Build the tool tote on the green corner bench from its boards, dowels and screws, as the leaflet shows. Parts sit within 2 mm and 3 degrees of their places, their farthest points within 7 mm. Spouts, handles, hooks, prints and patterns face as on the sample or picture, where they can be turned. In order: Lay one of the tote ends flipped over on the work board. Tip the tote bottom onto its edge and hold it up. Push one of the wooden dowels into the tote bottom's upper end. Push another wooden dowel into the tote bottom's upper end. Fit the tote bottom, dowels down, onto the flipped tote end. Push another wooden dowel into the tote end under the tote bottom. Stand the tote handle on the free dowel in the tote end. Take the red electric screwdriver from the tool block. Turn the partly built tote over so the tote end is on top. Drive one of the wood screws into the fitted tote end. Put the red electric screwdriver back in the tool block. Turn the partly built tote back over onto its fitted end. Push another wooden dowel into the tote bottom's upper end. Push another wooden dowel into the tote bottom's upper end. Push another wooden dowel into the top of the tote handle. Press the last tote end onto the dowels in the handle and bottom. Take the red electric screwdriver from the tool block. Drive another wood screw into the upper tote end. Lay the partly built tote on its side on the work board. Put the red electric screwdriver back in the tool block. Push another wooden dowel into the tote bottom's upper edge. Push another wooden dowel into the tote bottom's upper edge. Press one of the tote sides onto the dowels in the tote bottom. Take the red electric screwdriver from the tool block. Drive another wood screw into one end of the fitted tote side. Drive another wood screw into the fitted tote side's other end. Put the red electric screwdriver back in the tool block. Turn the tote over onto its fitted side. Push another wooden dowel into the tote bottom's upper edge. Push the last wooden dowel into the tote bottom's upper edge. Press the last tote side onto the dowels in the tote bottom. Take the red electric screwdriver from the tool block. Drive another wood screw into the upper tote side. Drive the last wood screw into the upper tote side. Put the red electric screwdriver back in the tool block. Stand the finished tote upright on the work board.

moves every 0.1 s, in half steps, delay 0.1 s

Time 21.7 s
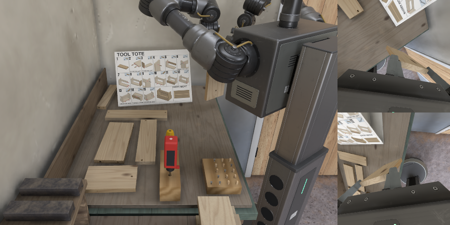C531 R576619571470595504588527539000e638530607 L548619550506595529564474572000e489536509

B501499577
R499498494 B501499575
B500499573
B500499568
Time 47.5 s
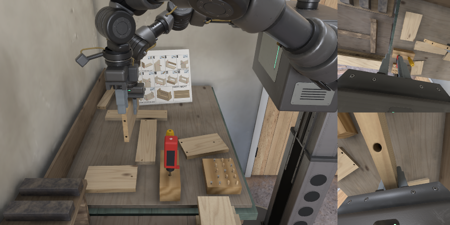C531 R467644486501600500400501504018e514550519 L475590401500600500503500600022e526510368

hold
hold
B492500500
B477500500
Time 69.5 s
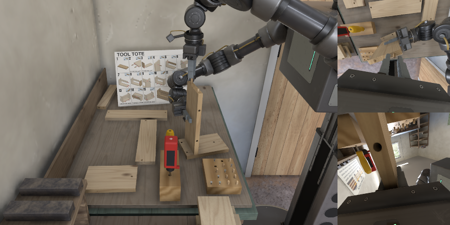C531 R531643473527500404596500527018e567614561 L526600484500600500531500595020e549516427

L496526491
L500530498e495512503
L502534500
L502540498
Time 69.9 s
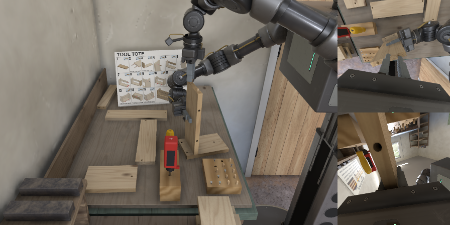C531 R531643472527500404596500527018e567614561 L525603481500600501531500595021e548517425

L500542498
L500536498
L500532498
L498520498
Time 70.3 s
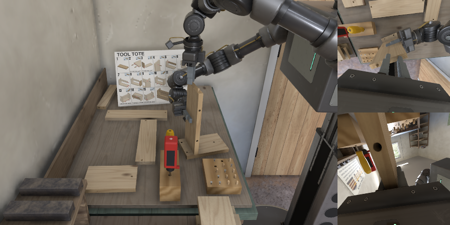C531 R531643473527500404596500527018e566613561 L526606481499600502531498595020e547518424

R498500498 L498508498
L500504500
L500504500
hold
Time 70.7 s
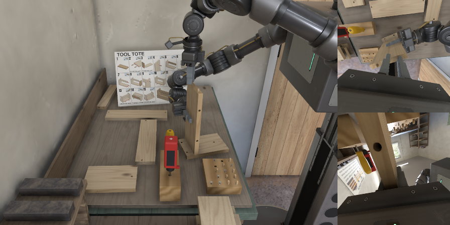C531 R531643472527501404596500527018e567614561 L525606481500600501531499595020e547518424

hold
L501488494
L504476481
L510476446500502500500
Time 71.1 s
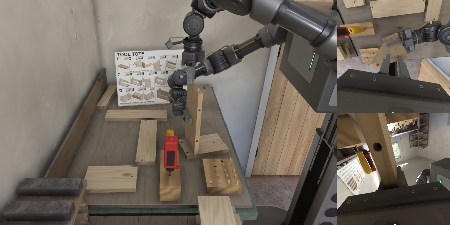C531 R531643472527501404596500527018e567614561 L526605481500600500531500595020e547518425

L519490412500504500500
L520498389500504500500
L521506385500504500500
L521522393500504498500e496502398
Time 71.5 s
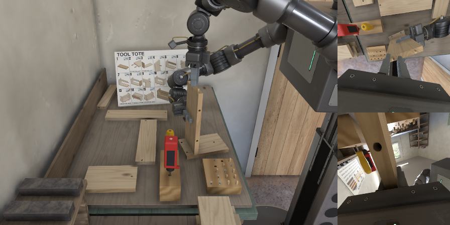C531 R531643473527501404596500527018e567614561 L529602466500600500533500594020e546514408

R500498500 L521544403500506498500e494516409
R500486500 L517570420500506498500
R500470500 L511590440500506500500
R496456499 L509606457
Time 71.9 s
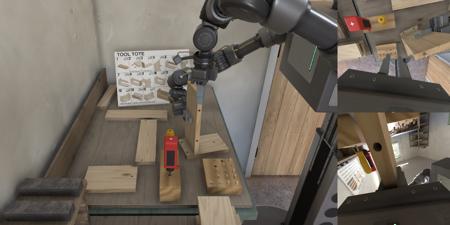C531 R531642472527501404596500527018e567614561 L532610446500600500536500593020e544517390

R491454498 L506610472498504500500
R485470495498500500500 L505612478498504500500e477576497
R480488494 L506606480500504500500e481572498
R485500495496500509500 L504588481
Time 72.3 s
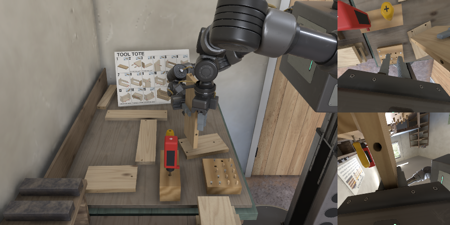C531 R529635472527501404596500527018e567613563 L534632439500600500539500592020e539533386

R493500497493500522500 L503562485500502500500
R502500498488500540500 L503532493
R502498502485500553500 L504510499
R502498502480500566500
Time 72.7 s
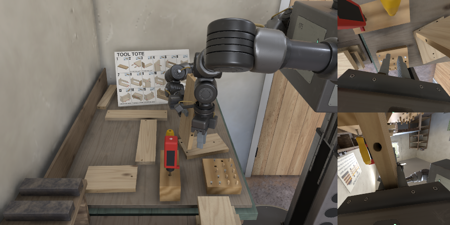C531 R527635471527500404596510527018e565611562 L534646436501600500540500591020e537543386

R500498502478500577500
R500498498475500590500 L500500498
R500498500472500596500
R502500500469500601500
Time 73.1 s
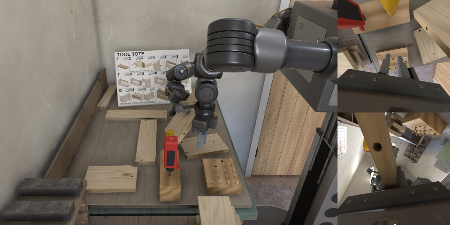C531 R527635471527501404573565521018e565608565 L534646436500600500541500591020e537543385

R502498500470500603500
R500498502470500603500
R500498502470500603500
R500500500470500603500
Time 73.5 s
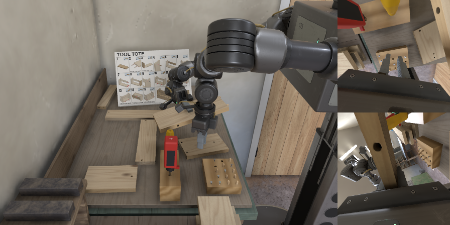C531 R527635471527500404510599503018e564605568 L534646436500600500541500591020e537543385

R502500500470500603500
R500498500469500601500
R500498500471500599500
R500498500474500594500
